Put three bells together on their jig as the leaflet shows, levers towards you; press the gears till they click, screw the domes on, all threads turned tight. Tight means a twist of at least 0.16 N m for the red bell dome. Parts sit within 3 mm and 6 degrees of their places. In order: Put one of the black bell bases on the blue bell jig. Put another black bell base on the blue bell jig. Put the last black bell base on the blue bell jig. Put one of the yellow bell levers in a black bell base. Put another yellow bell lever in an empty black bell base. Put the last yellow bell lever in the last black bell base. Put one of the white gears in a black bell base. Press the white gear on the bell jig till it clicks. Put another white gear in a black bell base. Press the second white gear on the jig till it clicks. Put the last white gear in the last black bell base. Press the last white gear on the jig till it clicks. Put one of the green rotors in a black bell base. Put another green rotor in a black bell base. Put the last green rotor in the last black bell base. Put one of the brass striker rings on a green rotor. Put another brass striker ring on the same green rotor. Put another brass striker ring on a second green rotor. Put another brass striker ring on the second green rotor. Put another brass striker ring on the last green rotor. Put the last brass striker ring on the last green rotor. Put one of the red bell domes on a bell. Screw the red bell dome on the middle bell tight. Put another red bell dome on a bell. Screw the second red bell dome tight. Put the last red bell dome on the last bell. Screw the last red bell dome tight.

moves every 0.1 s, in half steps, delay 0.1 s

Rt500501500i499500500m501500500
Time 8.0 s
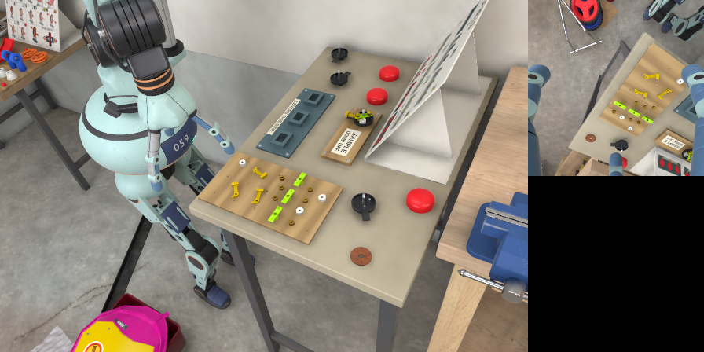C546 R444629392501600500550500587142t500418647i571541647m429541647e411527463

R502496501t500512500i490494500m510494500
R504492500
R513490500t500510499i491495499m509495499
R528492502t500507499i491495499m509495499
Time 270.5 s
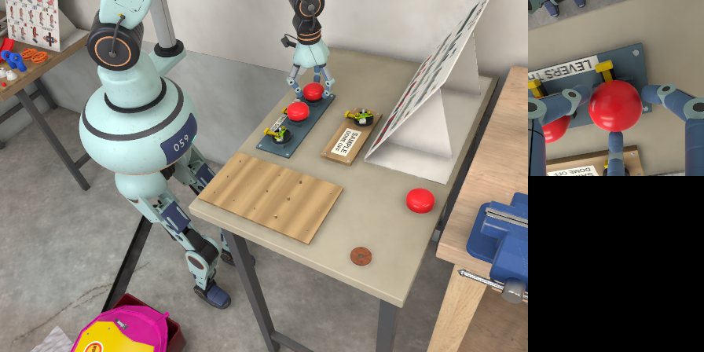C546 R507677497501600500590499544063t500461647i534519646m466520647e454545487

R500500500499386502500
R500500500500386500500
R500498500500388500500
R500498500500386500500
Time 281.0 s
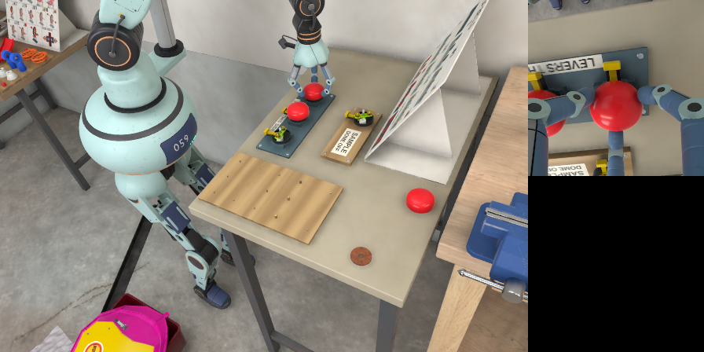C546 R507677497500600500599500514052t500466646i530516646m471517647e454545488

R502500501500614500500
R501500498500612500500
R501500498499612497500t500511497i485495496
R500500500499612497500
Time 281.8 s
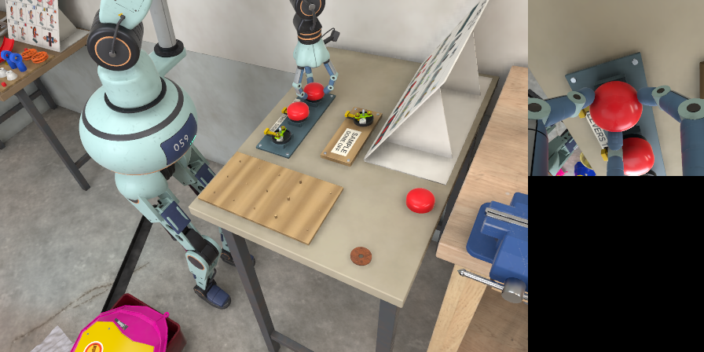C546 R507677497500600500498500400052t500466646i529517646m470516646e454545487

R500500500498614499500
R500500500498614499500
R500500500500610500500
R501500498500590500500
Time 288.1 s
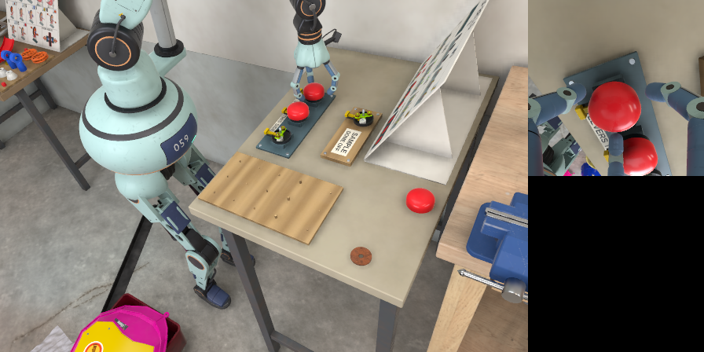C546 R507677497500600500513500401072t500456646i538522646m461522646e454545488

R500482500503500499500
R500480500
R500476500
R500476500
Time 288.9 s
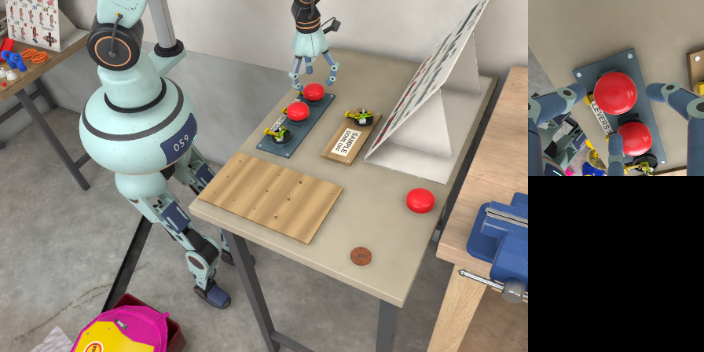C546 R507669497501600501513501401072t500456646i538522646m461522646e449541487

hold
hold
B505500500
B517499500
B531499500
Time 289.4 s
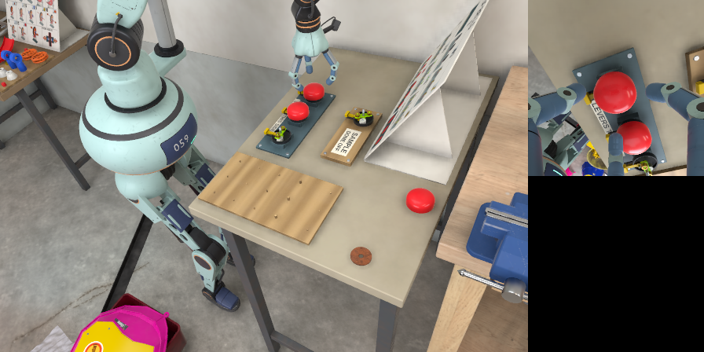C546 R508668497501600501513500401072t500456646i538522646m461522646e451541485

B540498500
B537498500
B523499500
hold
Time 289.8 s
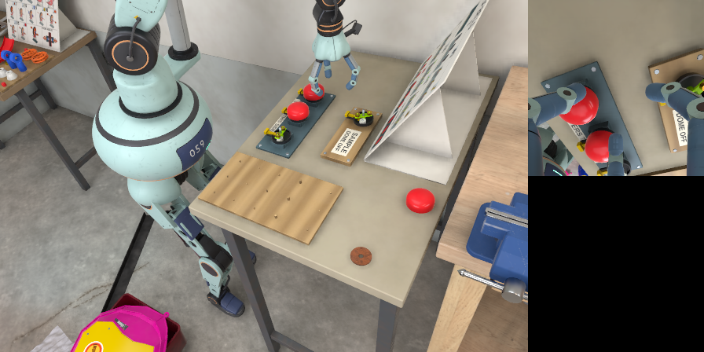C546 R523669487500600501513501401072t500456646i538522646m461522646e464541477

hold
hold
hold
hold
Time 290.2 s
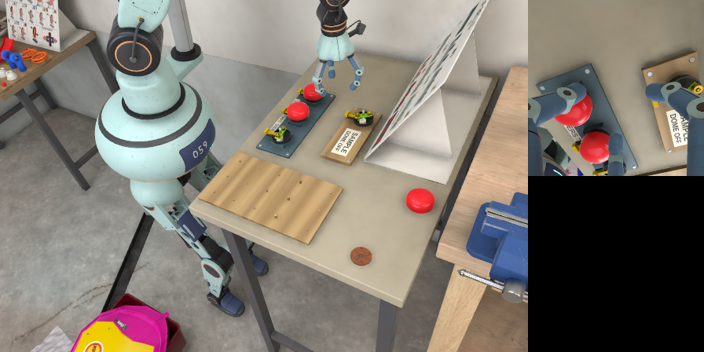C546 R521669488501600501513501401072t500456646i538522646m461522646e463541478

hold
hold
hold
hold
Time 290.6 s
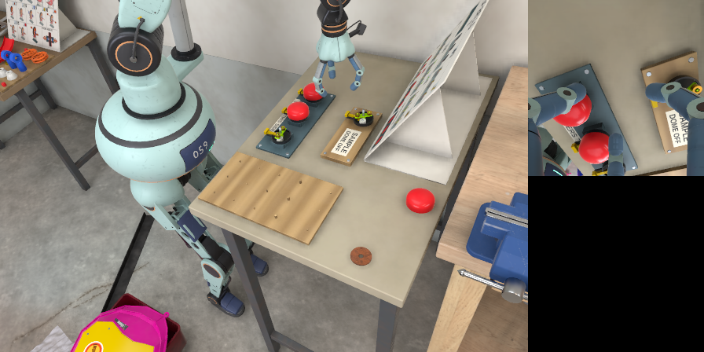C546 R522669488501600501513501401072t500456646i538522646m461522646e463541478

R500490496500498500500
R499482488500494500500
R499478466500478500500
R498482439500458500500
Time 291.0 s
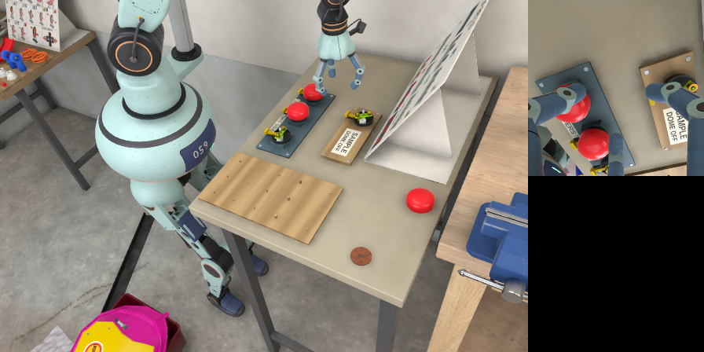C546 R522665484501600501522501402072t500456646i538522646m461522646e461539476

R499486420500432500500
R499490406500410500500
R497496401500400500500
R498498399498396499500
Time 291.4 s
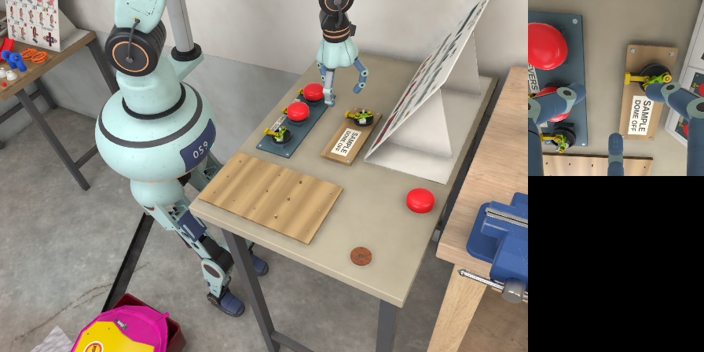C546 R521663465501600501574500433072t500456646i538522646m461522646e459539468

R498500397498394499500
R498500397498394499500
R500502398498396499500
R502502399497396501500
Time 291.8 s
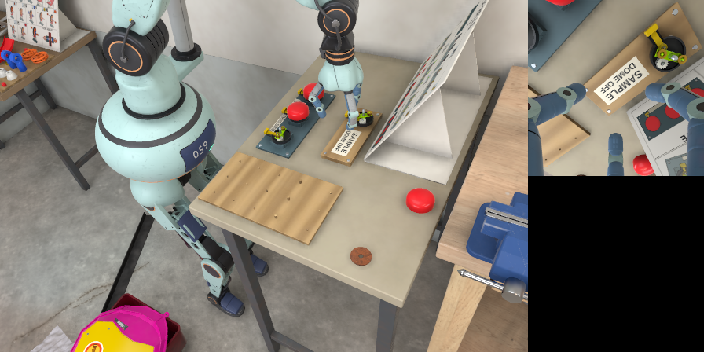C546 R521663442501600501600499506072t500456646i538522646m461522646e459540459

R511504399497394501500
R522506399500396500500
R538508403500406500500
R556508407498420499500
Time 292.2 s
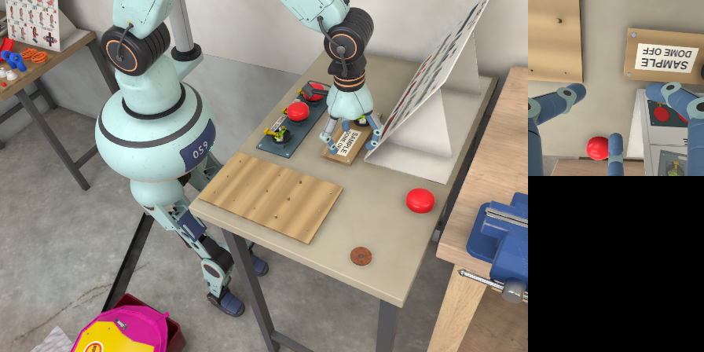C546 R524664422500600502574499568072t500456646i538522646m461522646e464548449

R577510417498450499500
R596512433498482499500
R605516453
R607522467
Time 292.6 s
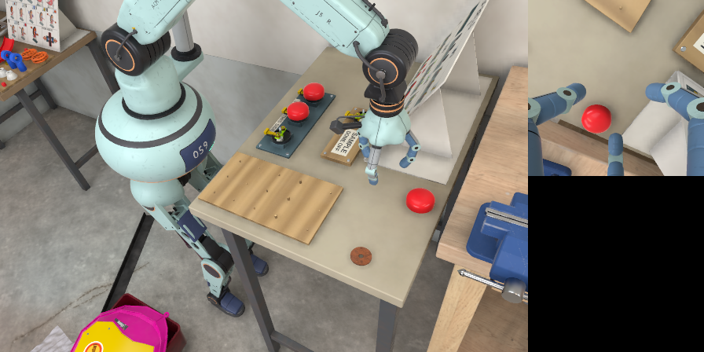C546 R545667404499600501550499587072t500456646i538522646m461522646e476566440

R587530480
R562538487
R533536496
R512528499
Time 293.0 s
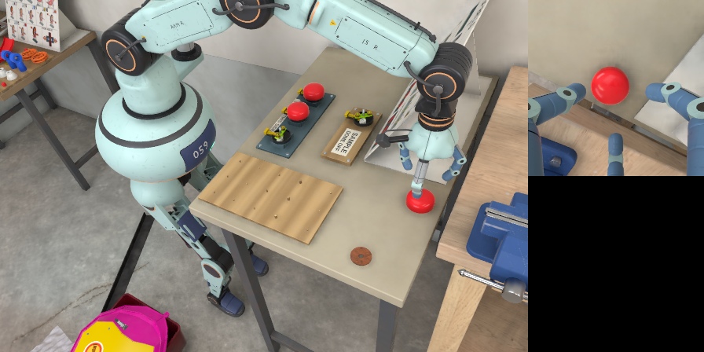C546 R559673401499600501550499587072t500456646i538522646m461522646e485584438

R502514501
hold
hold
hold
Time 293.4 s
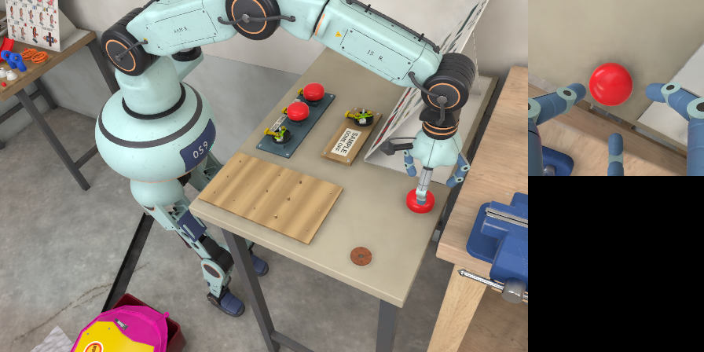C546 R559676401500600501550499587072t500456646i538522646m461522646e485585438

R500490500500498500500
R496482498500496500500
R490488493500482500500
R483502490502470501500
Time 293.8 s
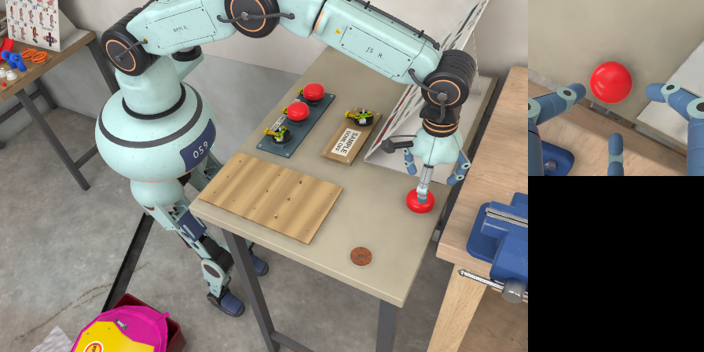C546 R558674400500600501544499590072t500456646i538522646m461522646e484583438

R486514493502476501500
R493518497500488500500
R498512499
hold
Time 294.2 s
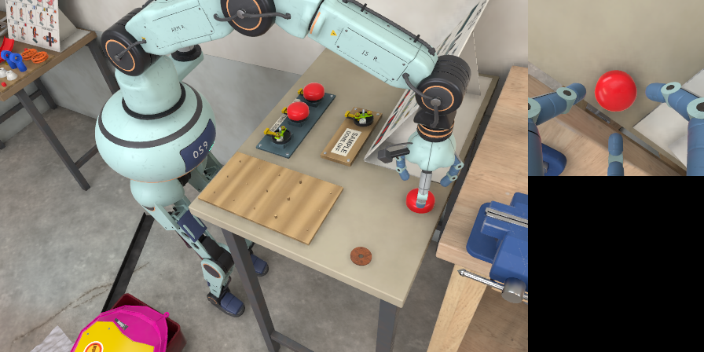C546 R556676399500600501533499594072t500456646i538522646m461522646e484583437

hold
hold
R500512500
R500524500499500502500
R500532500
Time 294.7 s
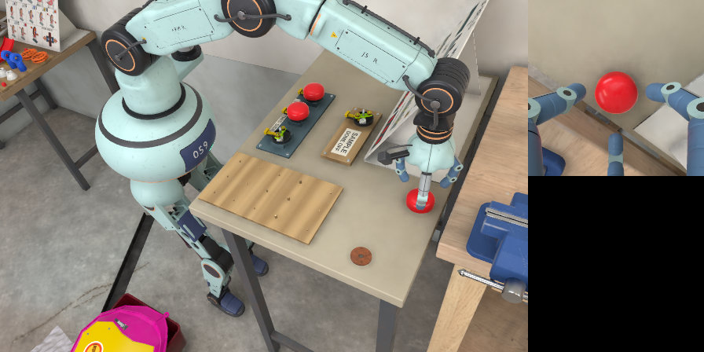C546 R556679399499600501534499594072t500456646i538522646m461522646e485585436

R502530501
R499524502
R499518502
R500510500
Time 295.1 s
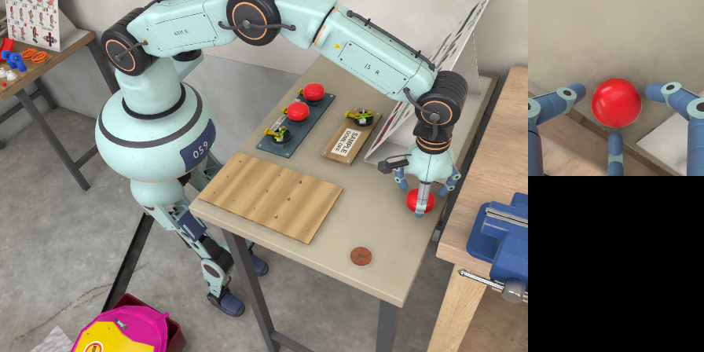C546 R556685400499600501534500594072t500456646i538522646m461522646e486587436

hold
hold
Rt500505500i496498500m504498500
hold
Ri496498500m504498500
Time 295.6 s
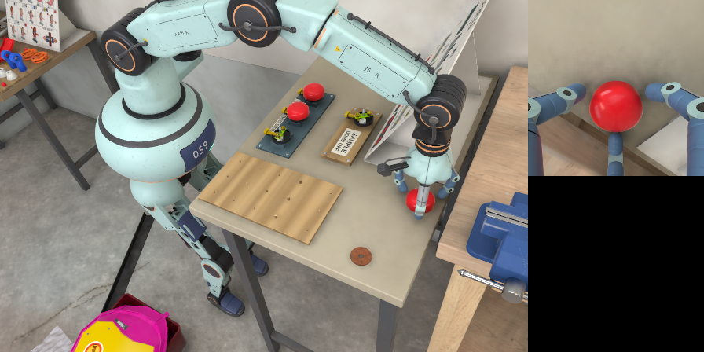C546 R556685399499600501534500594068t500458646i536521646m463521647e486588436

Rt500504500i496497500m504498500
Rt500504500i496497500m504498500
Rt500504500i496497500m504498500
Rt500504500i496498500m504498500
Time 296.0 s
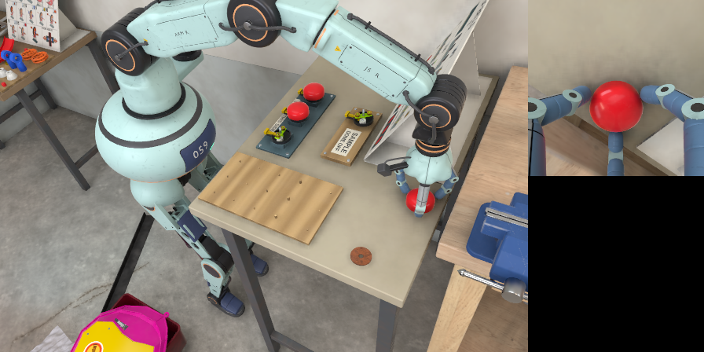C546 R556685399499600501534500594058t500463646i532518647m467519647e486588436

Rt500501500i499500500m504498500
Rm501500500
Rt500504499i494496498m505497498
Rt500509498i488493497m511494497
Rt500512497i485491495m514492495
Rt500511497
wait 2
R498490499
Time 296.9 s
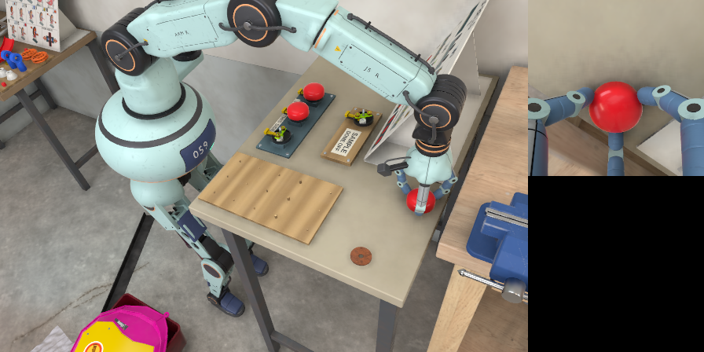C546 R556685399499600501534500594052t500466646i530517646m470517646e486588436

R495478502
R477470511
R458466522
R435464533
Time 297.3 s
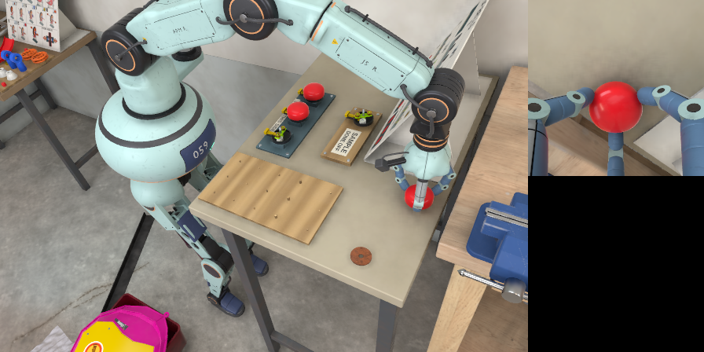C546 R553680401499600501534500594052t500466646i530517646m470517646e482578438

R418466541
R409470547
R407474551502496501500
R410478554502478501500
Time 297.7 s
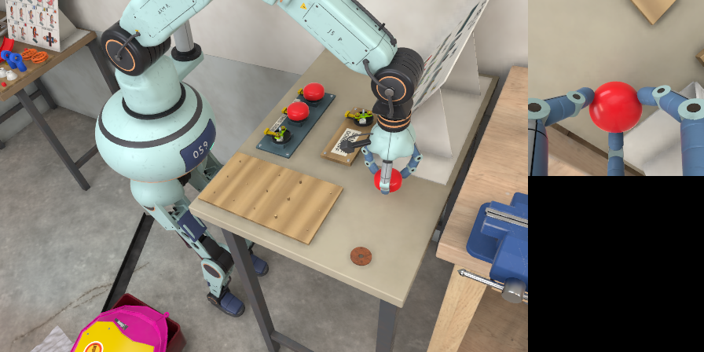C546 R535673410500600500533500594052t500466646i530517646m470517646e471557444

R411478560502458501500
R416480564501438503500
R417482567501422503500
R421484568504416502500
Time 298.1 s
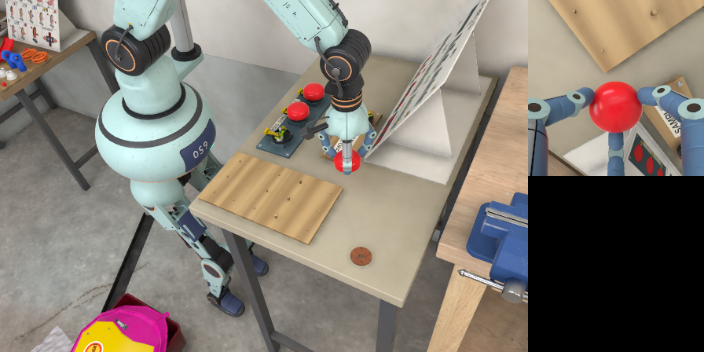C546 R516669423500600500497500600052t500466646i530517646m470517646e459542452

R425484573504414502500
R430486577502414501500
R431490580502414501500
R432496581502416501500
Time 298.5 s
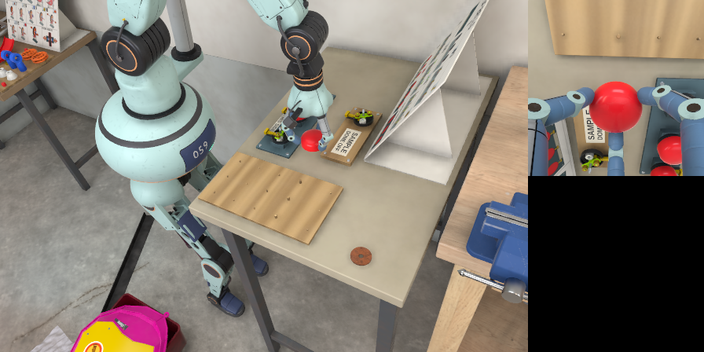C546 R497665442500600500430499572052t500466646i530517646m470517646e447533460

R439500577503422499500
R449508569502440501500
R461516554501460503500
R477520533502480501500
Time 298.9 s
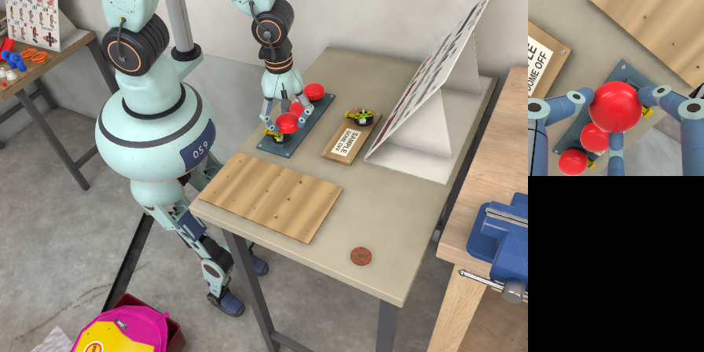C546 R486666456499600500407499536052t500466646i530517646m470517646e442530466

R490518517
R496512505502498501500
hold
hold
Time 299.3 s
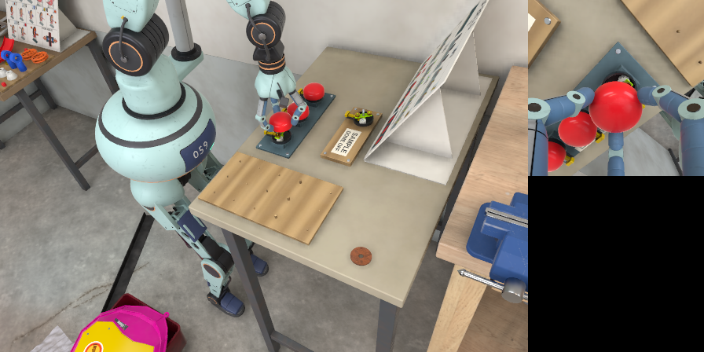C546 R484670459499600501404499529052t500466646i530517646m470517646e444530466

R500500500500502500500
hold
hold
hold
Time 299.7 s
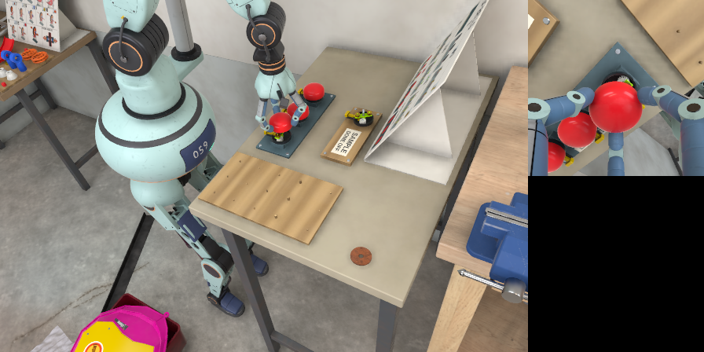C546 R484670459499600501405499530052t500466646i530517646m470517646e444530466

R498504499
R498508499
R498510499
R501510498
R501510498
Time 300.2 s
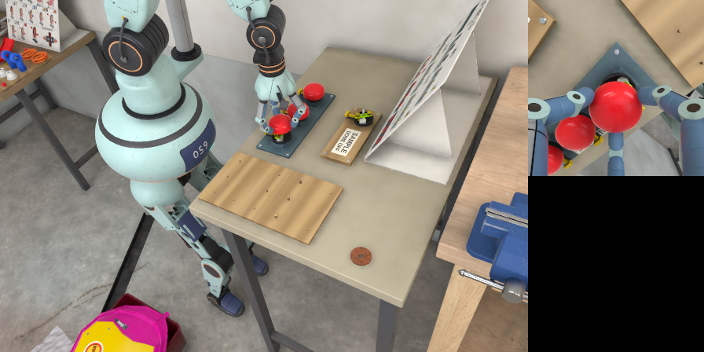C546 R484672459499600501405499530052t500466646i530517646m470517646e445531465

R498510499
R498510499
R500510500
R502510501
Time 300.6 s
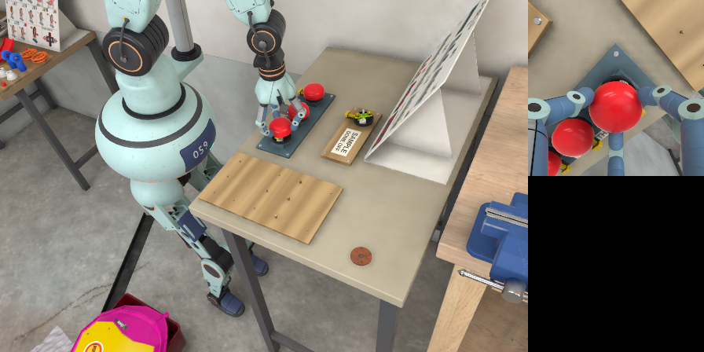C546 R484674459499600501405499530052t500466646i530517646m470517646e448532465

R500510500
R500510500
R500510500
R500498500
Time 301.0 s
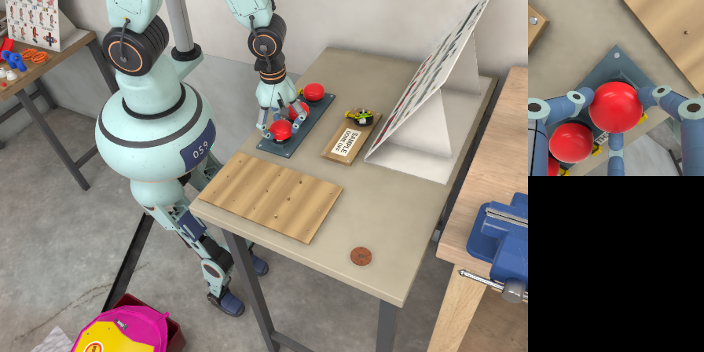C546 R484676459499600501405499530052t500466646i529517646m471517646e449533464

hold
hold
hold
R500500500
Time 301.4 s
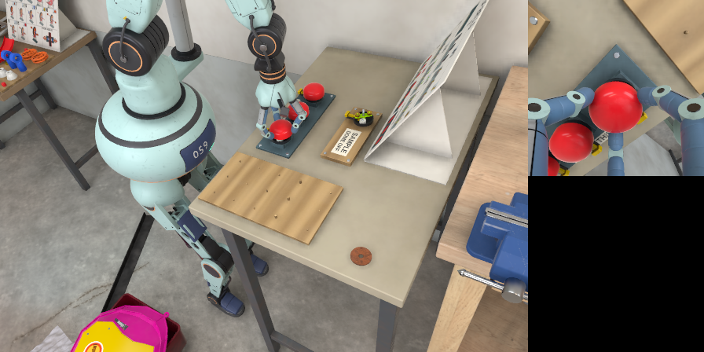C546 R484675459499600501405499530052t500466646i529517646m470517646e449533464

hold
R500496500
R500486500
R500478500
R500476500
R502482501
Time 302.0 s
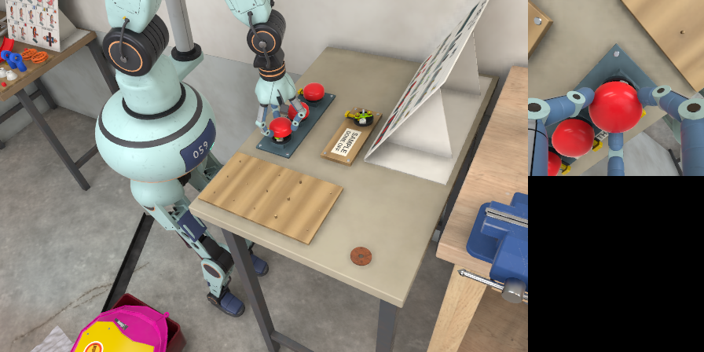C546 R484672459499600501405499530052t500466646i530517646m470517646e445531465

Ri487491496m513493497
hold
hold
hold
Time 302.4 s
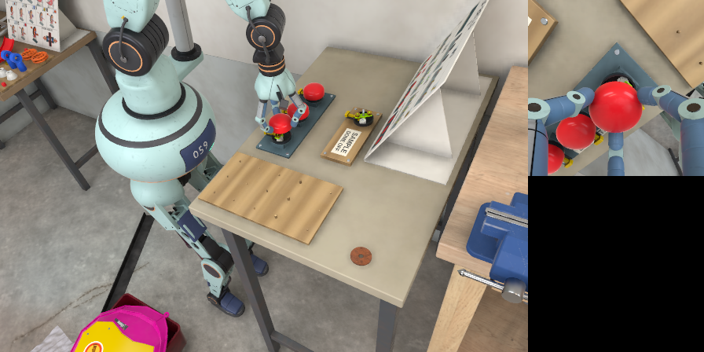C546 R484670459499600501405499530052t500466646i530516646m471517647e444531466

hold
R499500497
hold
hold
hold
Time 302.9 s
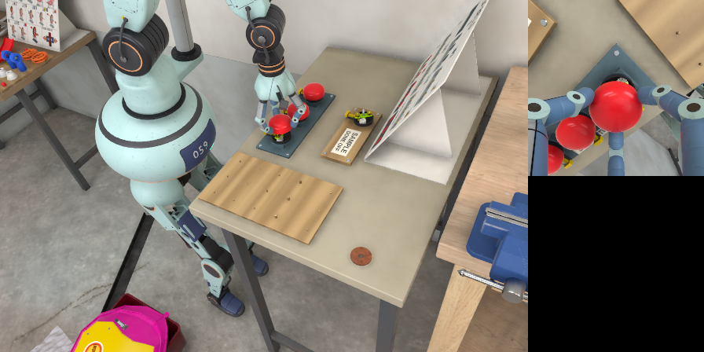C546 R484670458499600501405499530052t500466646i530516646m471517647e444531466

R500502500
R500506500
R498510499
R498510499
R497510501
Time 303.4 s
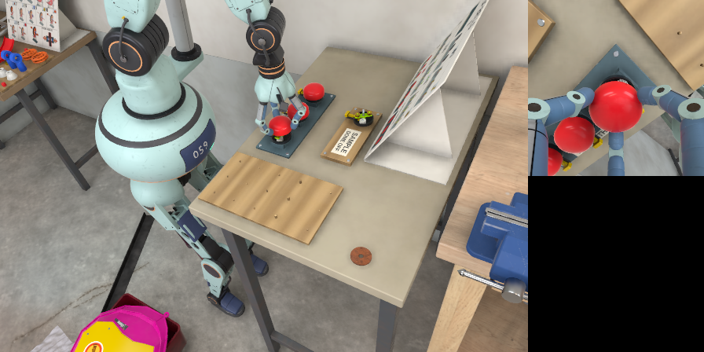C546 R484672458499600501405499530052t500466646i530516646m471517647e446531465

R499512502
R500512500
R501510498
R500510500
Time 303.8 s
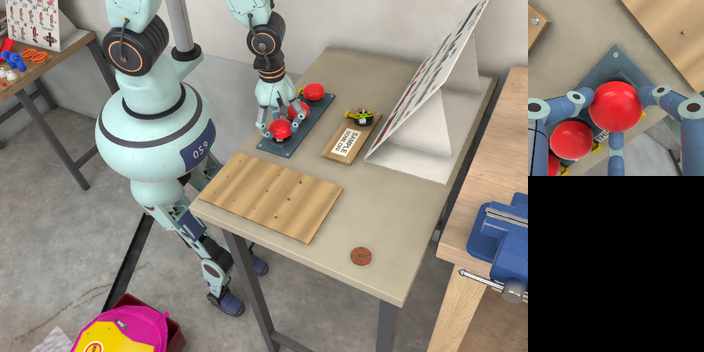C546 R483675458499600501405499530052t500466646i530516646m471517647e448533464

R500512500
R500510500
hold
R500500500
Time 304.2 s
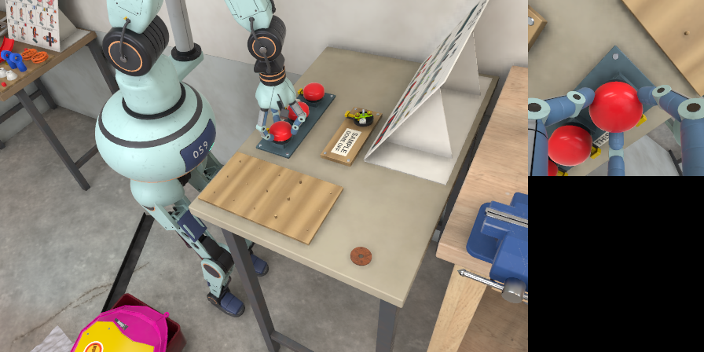C546 R483676458499600501405499530052t500466646i530516646m471517647e450533464

hold
R500500500i486492495m513492495
hold
hold
hold
